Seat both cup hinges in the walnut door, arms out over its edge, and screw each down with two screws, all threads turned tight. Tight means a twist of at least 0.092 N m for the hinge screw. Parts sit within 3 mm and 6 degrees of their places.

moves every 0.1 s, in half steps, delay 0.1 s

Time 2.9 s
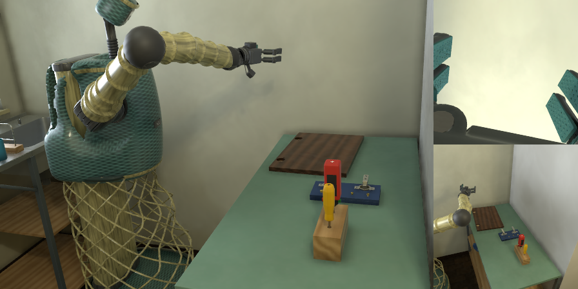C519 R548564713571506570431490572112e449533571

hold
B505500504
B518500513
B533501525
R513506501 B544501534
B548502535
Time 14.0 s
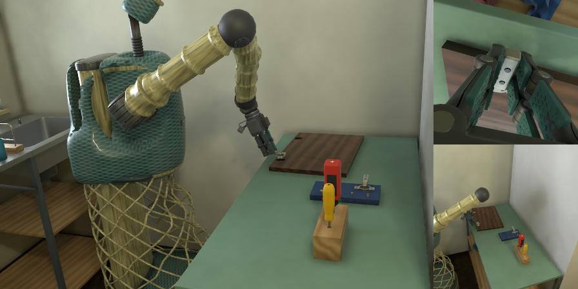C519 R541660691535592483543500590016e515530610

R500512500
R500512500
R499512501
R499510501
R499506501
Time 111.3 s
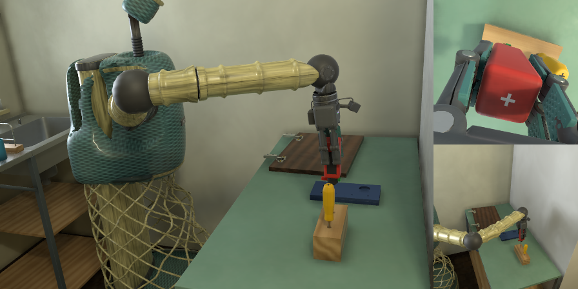C519 R570614543510599496463500407041e445557536

R500532503
R499538501
R499540501
R500538503
R500532503
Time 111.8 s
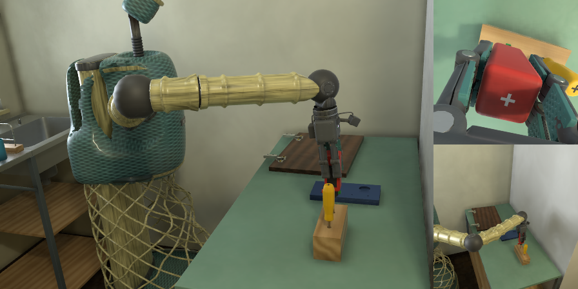C519 R570624543510599496463500407041e445560535

R499524501
R497512503
R497504503
R500500503
hold
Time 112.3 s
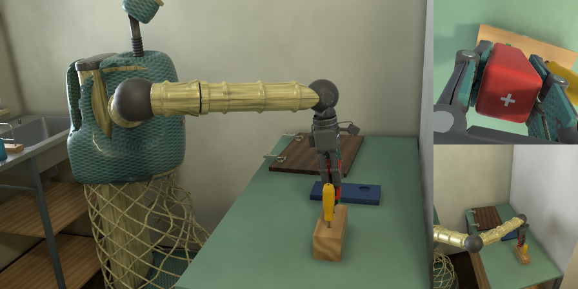C519 R570629543510599496463500407041e445561535

hold
hold
R499498501500498500522
hold
R500498503500500500500
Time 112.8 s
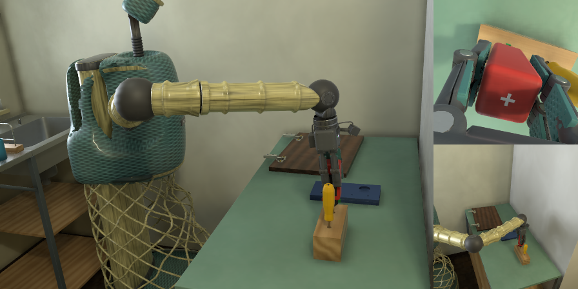C519 R570629543510599497464500407053e446561535

R500500503
R499496501
R499478501
R500454503500500500504
R500430503
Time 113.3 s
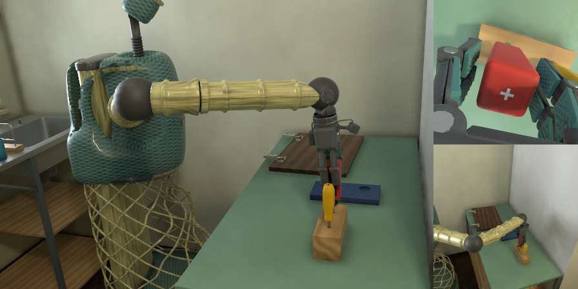C519 R570626543510599497463501407064e445561535

R500416503500500500507
R493414507499500499500
R482422515494500494506
R463440528486500486500
R446458539480502477506
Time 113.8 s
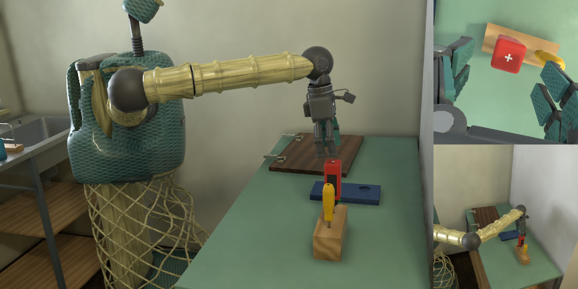C519 R568605545513599494463499407077e442555536

R438470545477502474500
R439476544479500476500e424542477
R456482535485500482500
R473490521492500489500
R489496511496500496500
